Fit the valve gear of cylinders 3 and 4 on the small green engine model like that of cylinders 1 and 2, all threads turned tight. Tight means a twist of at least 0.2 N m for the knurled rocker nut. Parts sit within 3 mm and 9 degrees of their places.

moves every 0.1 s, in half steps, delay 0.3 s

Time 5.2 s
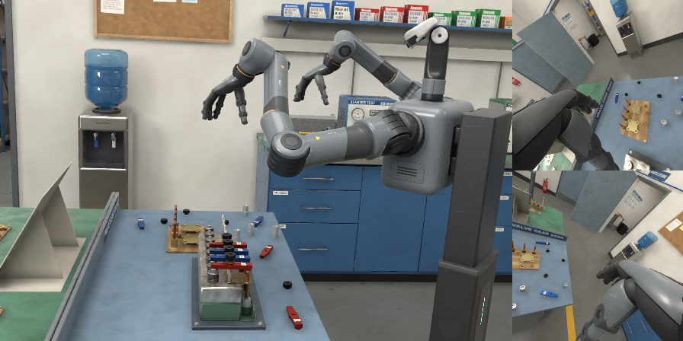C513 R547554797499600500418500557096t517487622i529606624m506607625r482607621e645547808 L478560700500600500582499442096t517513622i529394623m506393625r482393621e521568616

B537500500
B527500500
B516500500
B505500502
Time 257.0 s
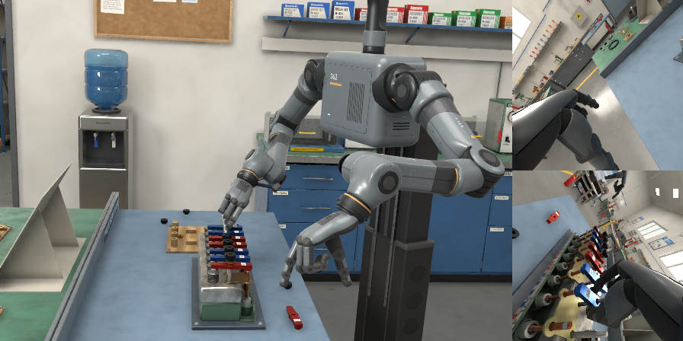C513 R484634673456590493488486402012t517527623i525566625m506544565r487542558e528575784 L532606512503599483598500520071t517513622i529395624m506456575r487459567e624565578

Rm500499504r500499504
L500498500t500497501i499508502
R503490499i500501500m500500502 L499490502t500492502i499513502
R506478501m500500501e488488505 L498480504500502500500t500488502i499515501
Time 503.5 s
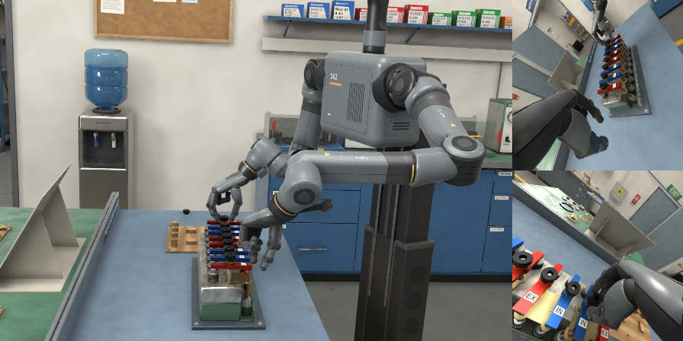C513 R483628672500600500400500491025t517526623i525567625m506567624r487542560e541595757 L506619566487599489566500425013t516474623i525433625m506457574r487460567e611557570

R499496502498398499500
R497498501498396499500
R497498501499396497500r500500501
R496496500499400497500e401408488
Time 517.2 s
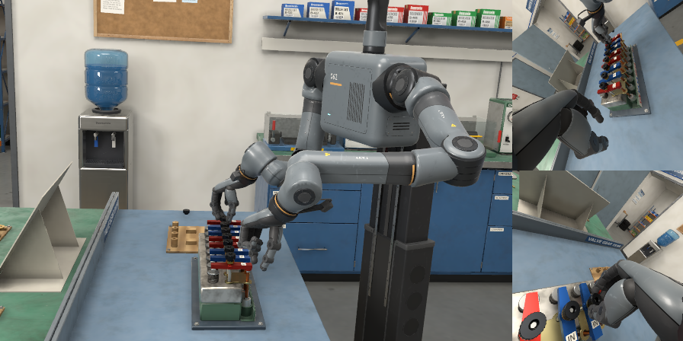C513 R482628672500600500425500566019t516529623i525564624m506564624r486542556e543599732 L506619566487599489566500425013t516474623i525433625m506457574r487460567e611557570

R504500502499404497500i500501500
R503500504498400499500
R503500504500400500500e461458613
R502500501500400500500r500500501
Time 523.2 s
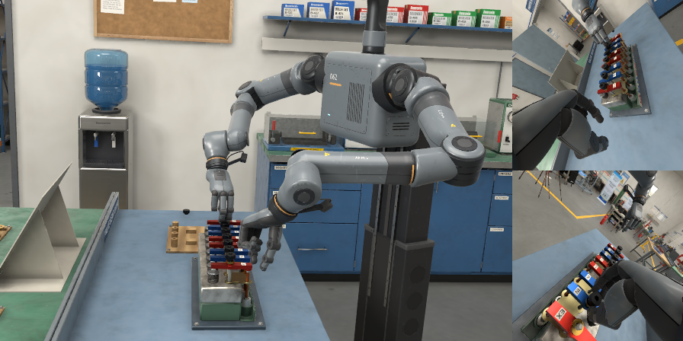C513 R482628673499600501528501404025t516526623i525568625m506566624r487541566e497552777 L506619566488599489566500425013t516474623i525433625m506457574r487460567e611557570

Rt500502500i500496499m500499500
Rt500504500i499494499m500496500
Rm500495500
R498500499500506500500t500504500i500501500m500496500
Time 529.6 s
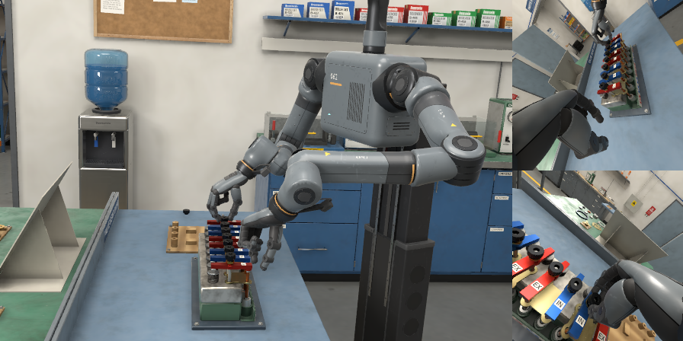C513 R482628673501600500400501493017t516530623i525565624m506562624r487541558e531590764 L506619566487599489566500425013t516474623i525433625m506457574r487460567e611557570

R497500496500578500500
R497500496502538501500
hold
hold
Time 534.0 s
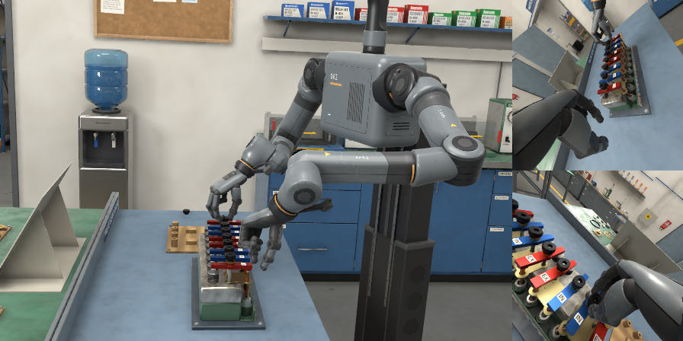C513 R483628672501600500403501474017t516530623i525564625m506563624r487540559e528587769 L506619566487599489566500425013t516474623i525433625m506457574r487460567e611557570

R496500498501600503500
R497500496501576503500
R499500497500538500500
R498500499
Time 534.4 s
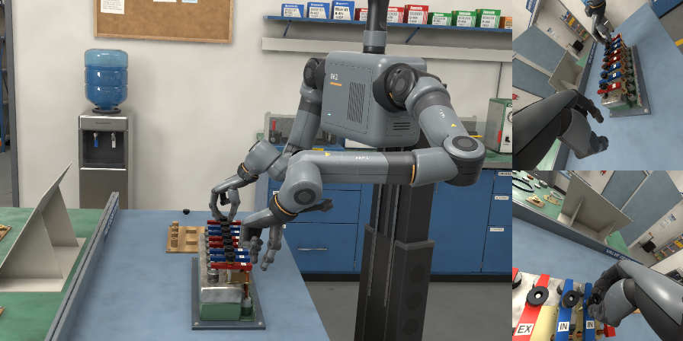C513 R482628672501600500411501546017t516530623i525564625m506563624r487542557e536597746 L506619566487599489566500425013t516474623i525433625m506457574r487460567e611557570

hold
hold
Rt502506499i500497499m500497499
R498500499500498500500t499500500i500499500m500499500
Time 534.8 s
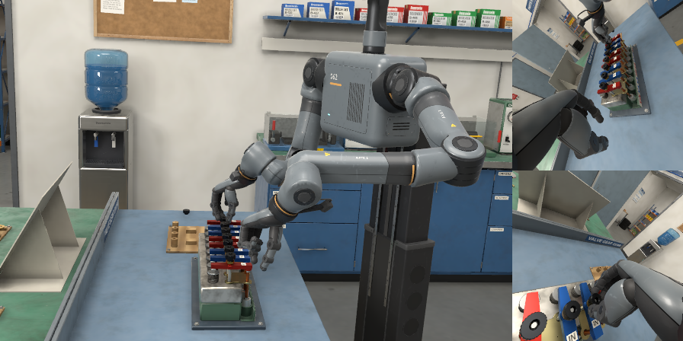C513 R482628672501600500426501567017t516530623i525564625m506563624r486542556e539599734 L506619566487599489566500425013t516474623i525433625m506457574r487460567e611557570

R498500499500496500500t500499500i500501500m500501500
R498502499500488500500t500499500i500502500m500502500
R500502500500454500500t501498500i500503500m500503500
R500500500500420500500t500498500i500503500m500503500
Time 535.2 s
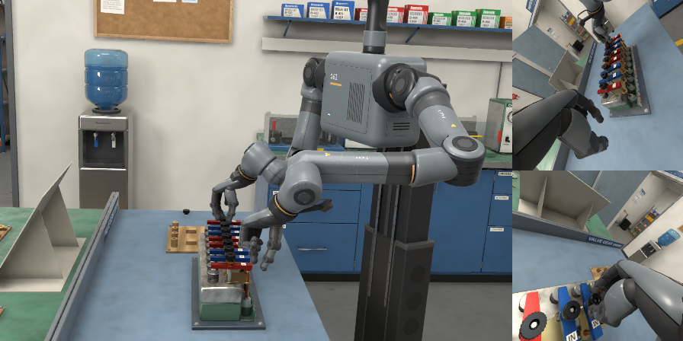C513 R482628672500600500425500566018t515529624i525564625m506564625r486542556e539599734 L506619566487599489566500425013t516474623i525433625m506457574r487460567e611557570

R501500503500406500500
R503500504500402500500
R503500504500402500500t501499500r500499503e461452608
R501498503500402500500r500498506
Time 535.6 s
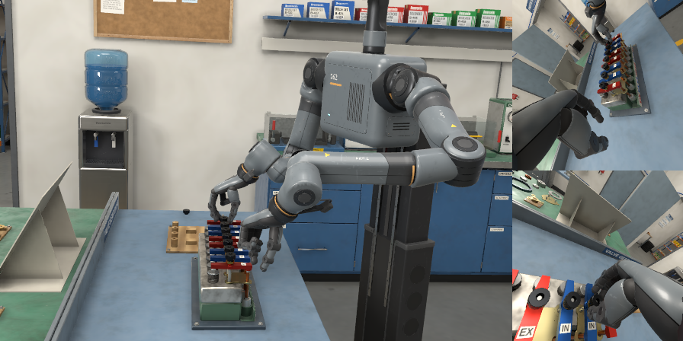C513 R482628671500600500405500530024t516527624i525568625m506567625r486542556e537597745 L506619566487599489566500425013t516474623i525433625m506457574r487460567e611557570

R499498502498400499500r500498507
R499500502499402497500r500499506
R499498502499402497500r500500505
R497498501498402499500e411398543
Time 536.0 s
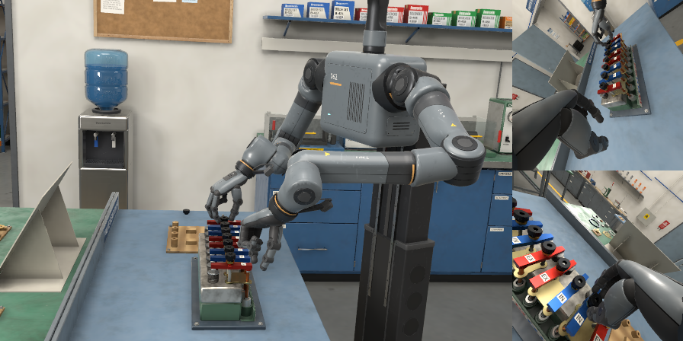C513 R483628672500600501409500458025t516526624i525568625m506568625r487541560e529588767 L506619566487599489566500425013t516474623i525433625m506457574r487460567e611557570

R497498501498404499500
R495498502498406499500
R495498502499408497500e418408477
R495498502501410498500
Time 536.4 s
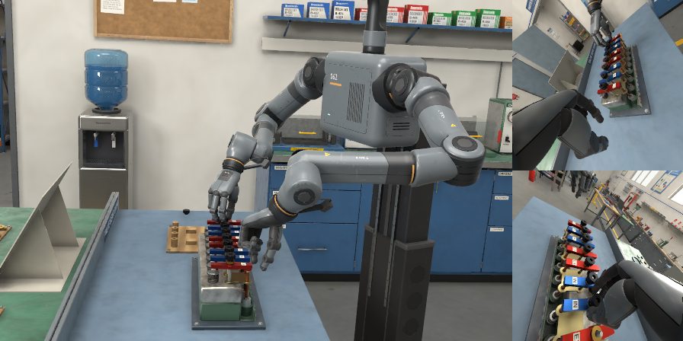C513 R483628673499600501461501408026t517526624i525568625m506568625r487540566e514570781 L506619566487599489566500425013t516474623i525433625m506457574r487460567e611557570

R498496499499438497500
R504496497499474497500
R505498498i500499500m500504501
hold
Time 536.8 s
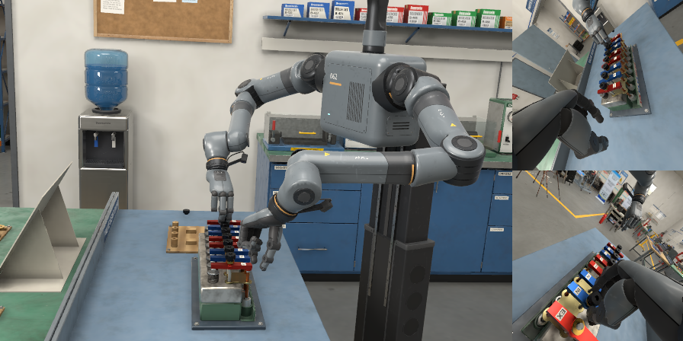C513 R482628673499600501526501404025t517526624i525569625m506565624r487540566e497550777 L506619566488599489566500425013t516474623i525433625m506457574r487460567e611557570

Rt500501500i500498500m500503501
Rt500505500i499494500m500501501
R499502497500502500500
R499502497500506500500t500505500i500498500
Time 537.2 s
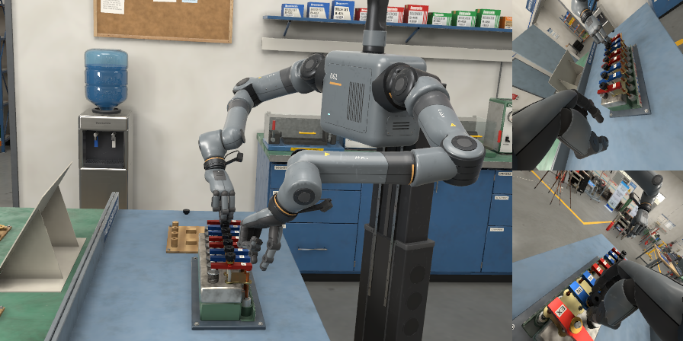C513 R483628673500600500532500405025t517526624i525568625m506566624r487540566e495549775 L506619566487599489566500425013t516474623i525433625m506457574r487460567e611557570

R500502500502510501500t501503499i500498499m500499500
R497502501502532501500t501507498i500496498m500498499r500500498
R498502499502564501500t502511497i499493498m500495498r500500497
R501502498500584500500
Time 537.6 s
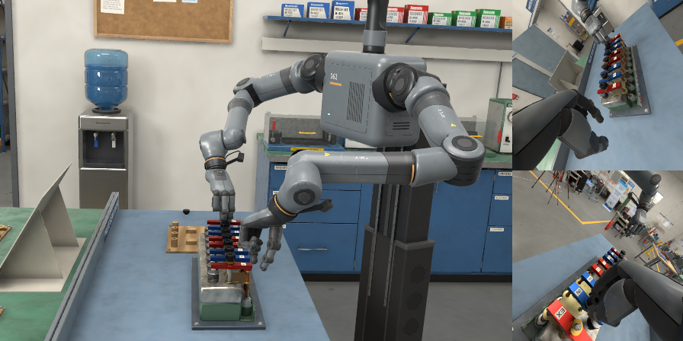C513 R483628673500600500529500404019t516529624i525565625m506565624r487540566e495549776 L506619566487599489566500425013t516474623i525433625m506457574r487460567e611557570

R503500499497592501500i499493498r500500497
R501500498499598502500t501511497r500500497
R499502497499600502500t502511497m500496499
R499500497499600502500r500500497
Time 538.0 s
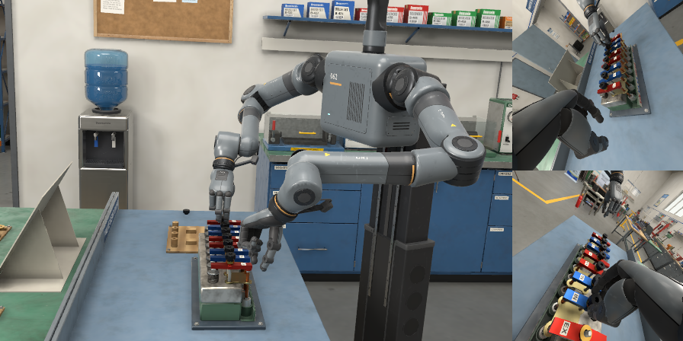C513 R483628673501600501482501402017t516530623i525564625m506563624r487540564e502555780 L506619566487599489566500425013t516474623i525433625m506457574r487460567e611557570

R499500497501600503500
R499502497501600503500
R498500499500600500500r500501498e550572409
R498500499500600500500
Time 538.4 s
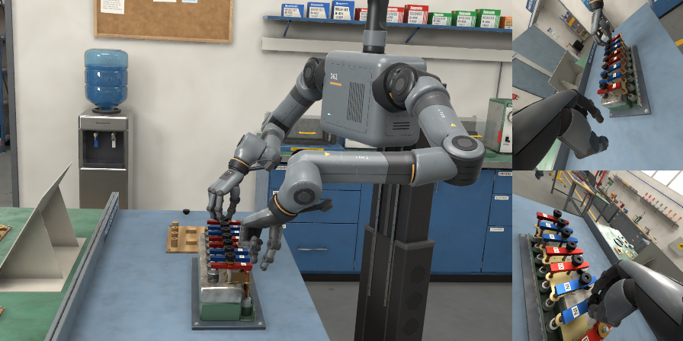C513 R483628672501600500420501439017t516530623i525564624m506564624r487540560e520577777 L506619566487599489566500425013t516474623i525433625m506457574r487460567e611557570

R497500496502600501500
R496500498502600501500r500501499
R496500498502598501500e528522386
R498500499502582501500
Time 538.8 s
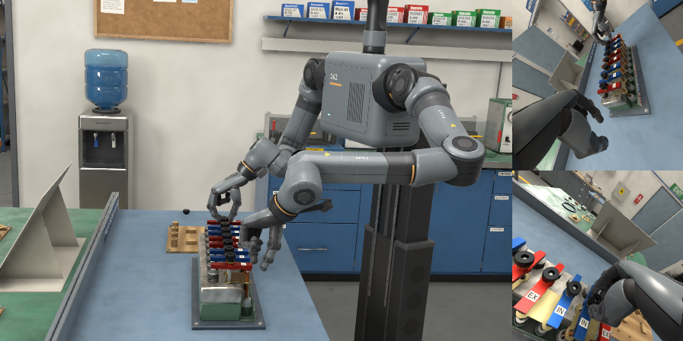C513 R482628672501600499400501509017t516530623i525564624m506563624r487541558e532593759 L506619566487599489566500425013t516474623i525433625m506457574r487460567e611557570

R498500499502544501500e519506445
hold
R500500500
hold
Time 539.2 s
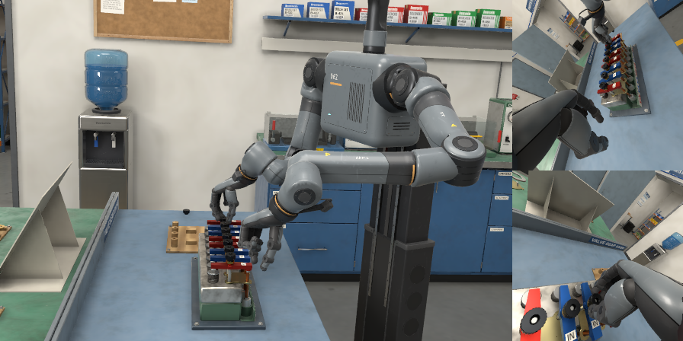C513 R482628672501600500425501566017t516530623i525563624m506563624r487542557e539598736 L506619566487599489566500425013t516474623i525433625m506457574r487460567e611557570

Rt502506499i500497500m500497499
R498500499500498500500t500501500i500499500m500499500
Rt500499500i500501500m500501500
R500500500500496500500t500499500i500502500m500502500
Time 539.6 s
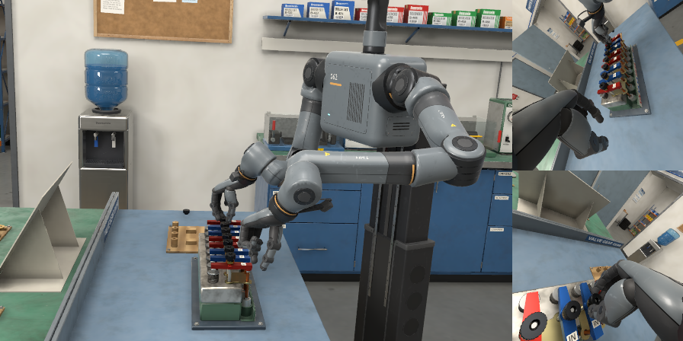C513 R482628672501600500426500567017t516530623i525564624m506564624r487542557e540599734 L506619566487599489566500425013t516474623i525433625m506457574r487460567e611557570

R500500500500476500500t500498500i500502500m500503500
R500502500500440500500i500502500
R501502503500412500500t500498500e474484601
R502500505500404500500
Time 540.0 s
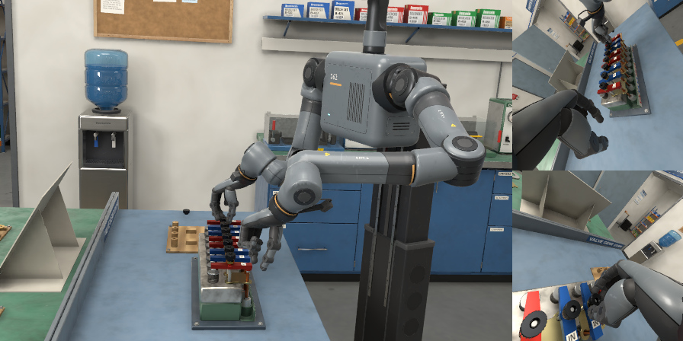C513 R482628672501600500423500564021t515528624i525566625m506565624r487542557e540599734 L506619566487599489566500425013t516474623i525433625m506457574r487460567e611557570

R503498504500402500500r500499502e462458611
R502500501498402499500
R500500500498400499500t501500500r500499505
R500498500498400499500r500499506
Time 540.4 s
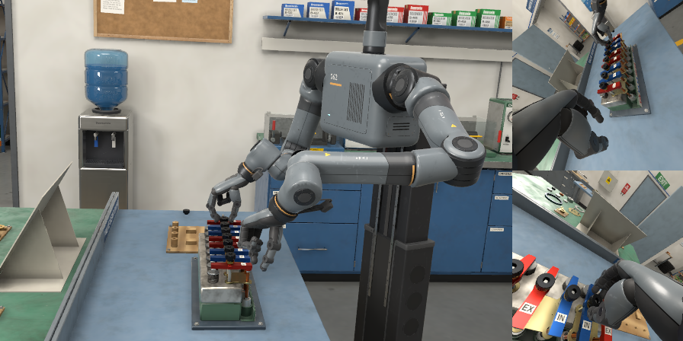C513 R482628672500600501400500506024t515526624i525567625m506567624r487542557e535596753 L506619566487599489566500425013t516474623i525433625m506457574r487460567e611557570

R499498502500402500500i500501500m500501500r500499506e430414572
R498498504500402500500
R498498504499404497500t501499500r500500502
R497498501499404497500
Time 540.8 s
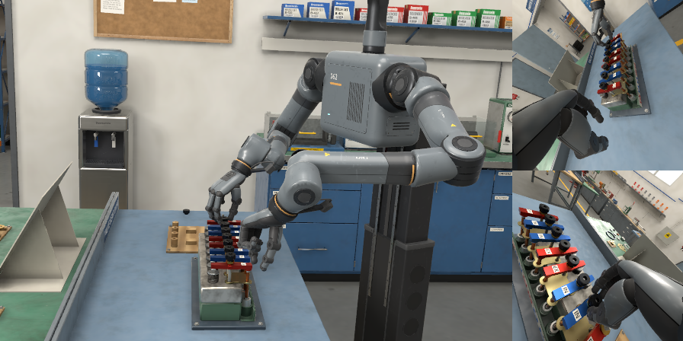C513 R483628672500600501423500436024t516526624i525567625m506567624r487540563e526583774 L506619566487599489566500425013t516474623i525433625m506457574r487460567e611557570

R496498500499406497500r500500501
R495498502499410497500e421418470
R496496500499418497500
R499496497499452497500
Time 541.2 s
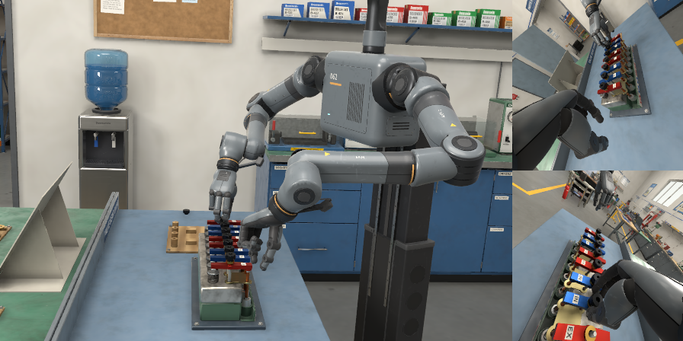C513 R483629673499600501485501401026t517526624i525568625m506568625r487540566e507561781 L506619566487599489566500425013t516474623i525433625m506457574r487460567e611557570

hold
R506500501500496500500i500499500
Rm500505502
Ri500498500m500505502
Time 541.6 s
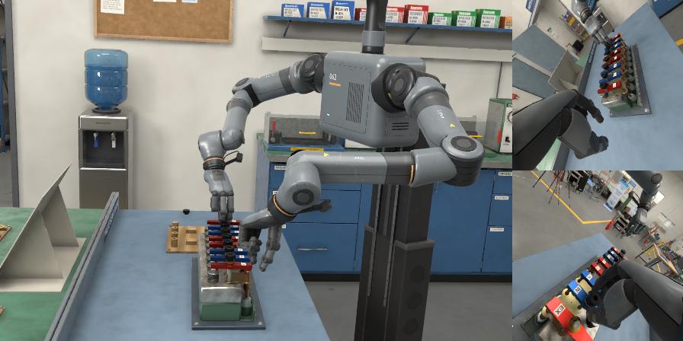C513 R482628673500600500532500405025t517525624i525569625m506564623r487540566e495549775 L506619566488599489566500425013t516474623i525433625m506457574r487460567e611557570

Rt500503500i500495500m500503501
R502502496501502498500t500505500i499494499m500502500
R502502496501504498500i500499499
R501500498502508501500t500504500m500502501
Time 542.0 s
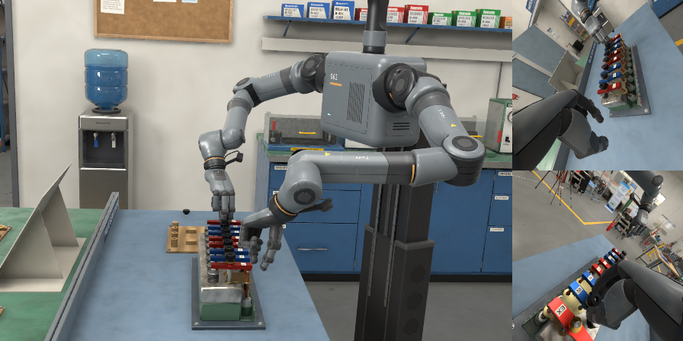C513 R482628673500600500532500405025t517525624i525568625m506566624r487540566e495549775 L506619566487599489566500425013t516474623i525433625m506457574r487460567e611557570

R500502500502518501500t500502499i500496499m500500501
R500502500502544501500t501506498i499493499m500498499r500500498
R501502498500572500500t501510497i499492499m500495498r500500497
R501502498500588500500
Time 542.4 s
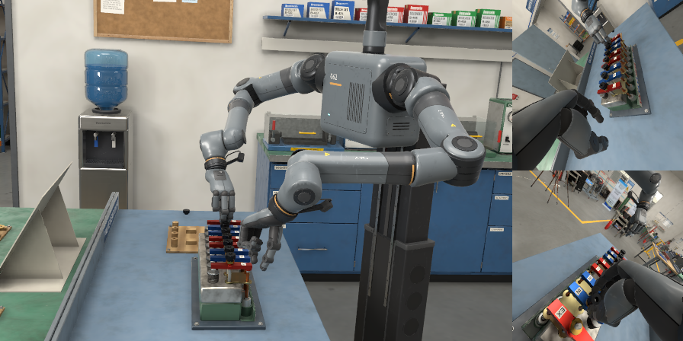C513 R483628673500600500528500404020t517530624i525567624m506565624r487540566e495549776 L506619566487599489566500425013t516474623i525433625m506457574r487460567e611557570

R503500499500594500500r500500497
R501500498499600502500t502511497r500500497
R499502497499602502500
R499502497499602502500r500500497
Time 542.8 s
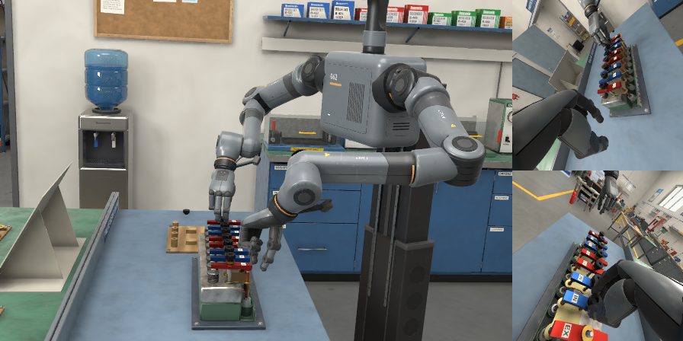C513 R483628673501600501475501403017t516530623i525564625m506564623r487540564e503557781 L506619566487599489566500425013t516474623i525433625m506457574r487460567e611557570

R499500497501600503500
R499502497501600503500
R499502497499600502500t503510497r500501498
R498500499500600500500e541554395
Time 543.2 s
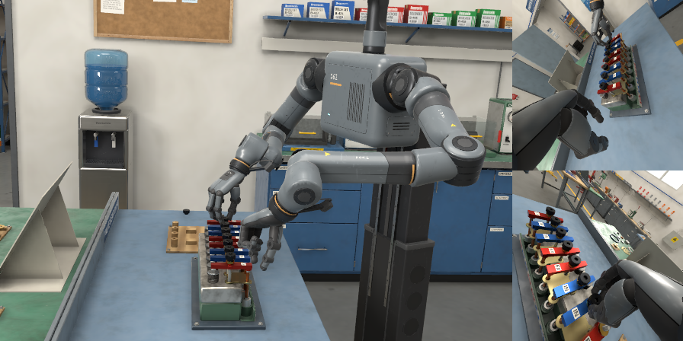C513 R483628672501600500416501445017t516530623i525564625m506564623r487540560e521579776 L506619566487599489566500425013t516474623i525433625m506457574r487460567e611557570

R498500499502600501500
R496502498502600501500r500501499
R496500498502598501500
R500500500502566501500
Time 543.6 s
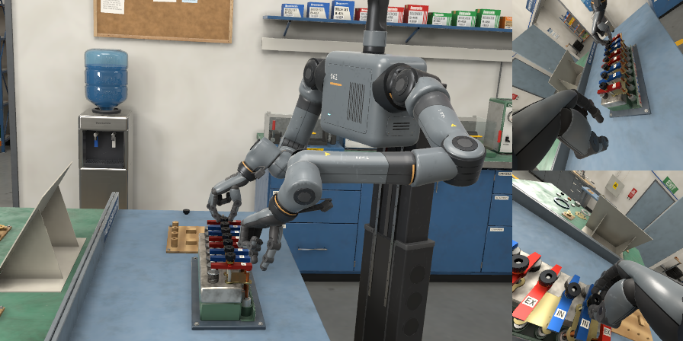C513 R482628672501600500401501516018t516530623i525564625m506564623r487541558e533594757 L506619566487599489566500425013t516474623i525433625m506457574r487460567e611557570

R502500501502528501500t505511498r500501499
R501500503
hold
Rt502508498i500497499
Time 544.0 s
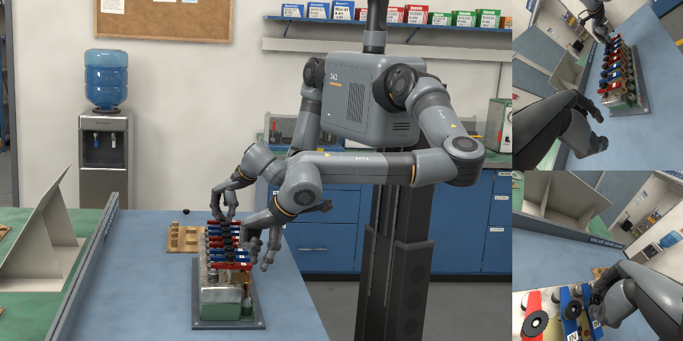C513 R482628671500600500425500566017t516530623i525562624m506565624r487542557e539598735 L506619565487599489566500425013t516474623i525433625m506457574r487460567e611557570

Rt500503499i500499499m500498499
R501500503500498500500t499499500i500501500m500501500
R503500504500496500500t499498500m500501500
R503500504500492500500t499498500i500502500m500502500
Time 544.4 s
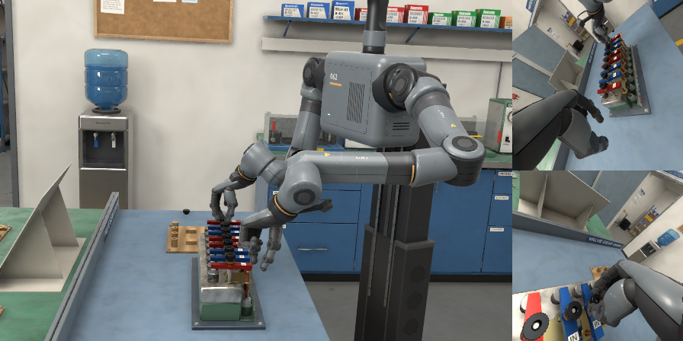C513 R482628671500600500426500567017t518531623i525562624m506565624r486543556e539598734 L506619566487599489566500425013t516474623i525433625m506457574r487460567e611557570

R501500503500466500500i500502500m500502500
R502500501500430500500t499499500m500501500
R501500503500412500500m500499500
R501500503500408500500t500499500i500502500m500499500r500499503
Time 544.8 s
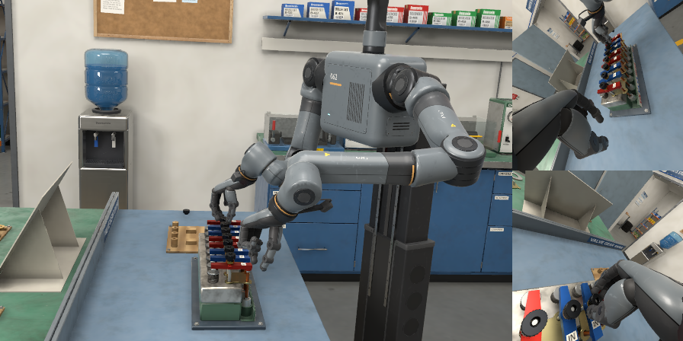C513 R482628672500600500421500562021t517528623i525565624m506567624r486543556e539598735 L506619566487599489566500425013t516474623i525433625m506457574r487460567e611557570

R501500503498406499500e463460605
R501500503498406499500r500499502
R500500500498406499500r500499504
R500500500498408499500t500499500m500501500r500499505e445428578
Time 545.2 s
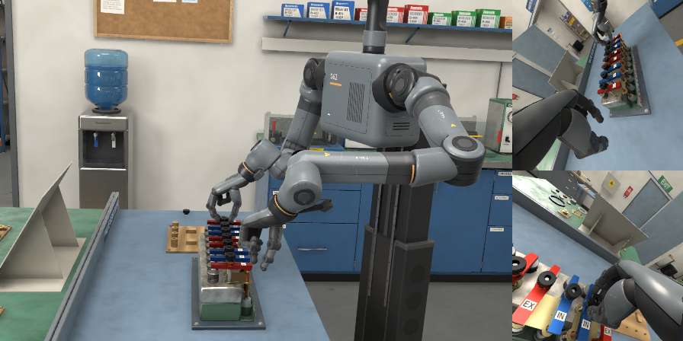C513 R482628672500600501400500502023t517527623i525566624m506567624r487542558e535595754 L506619566487599489566500425013t516474623i525433625m506457574r487460567e611557570

R498498499498438499500r500499505
Rr500499504
hold
R500500500500500500500r500500502
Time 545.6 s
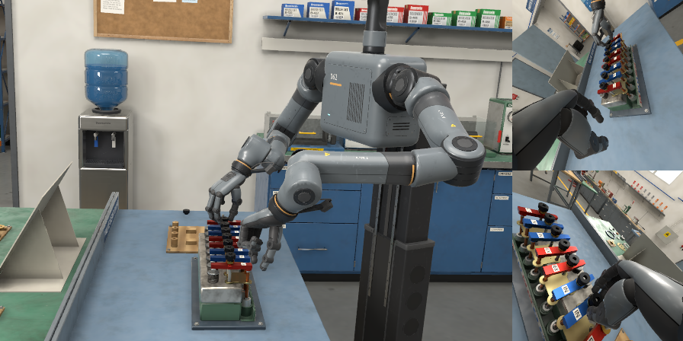C513 R483629673500600501420501440024t517526623i525567624m506567624r487541563e525583774 L506619566487599489566500425013t516474623i525433625m506457574r487460567e611557570

R502500501t500501500i500499500
Rt500504500i500496500m500496500
hold
Rt500504500i500496500
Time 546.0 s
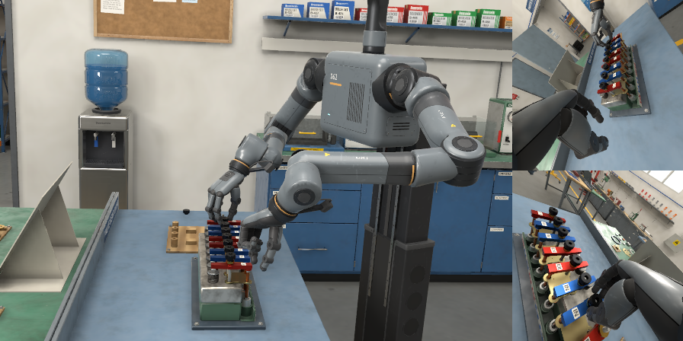C513 R482629672500600501423500436025t517526623i525567624m506568624r487540566e523580776 L506619566487599489566500425013t516474623i525433625m506457574r487460567e611557570

Rt500499500i500501500m500496500
Rt501511497i500495498m500496498r500500499
Rt503526491i499487496m500489496r500500497
Rt504533486i499483494m500487493
R500498500500502500500t503527490i499487496m500489495r500500497
